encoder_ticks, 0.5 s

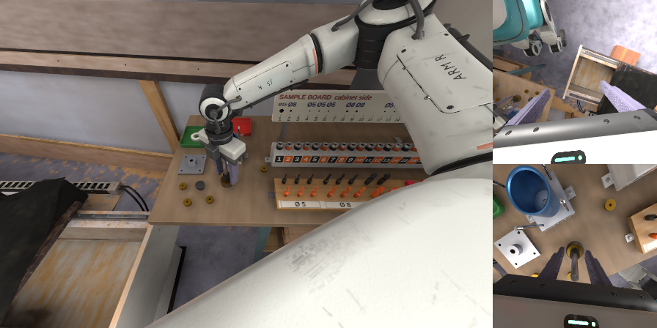R joints 109 26 -122 99 -76 65 131, 455 -119 48, 0 0 -100, -90 -43 0, 52. L joints -8 125 41 112 -46 101 -138, 318 305 345, 0 0 -100, 0 100 0, 128. Torso joints 345. Base. Head -26 50. Camera 139 -34 490, 57 -29 -77, -45 -90 0
3284,2339,658,3179,1184,2784,3535,52,1962,3468,2510,3323,1527,3194,474,128,345,0,0,2048,1747,2618

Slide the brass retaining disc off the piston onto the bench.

3269,2335,651,3177,1169,2770,3541,52,1962,3468,2510,3323,1527,3194,474,128,345,0,0,2048,1747,2617
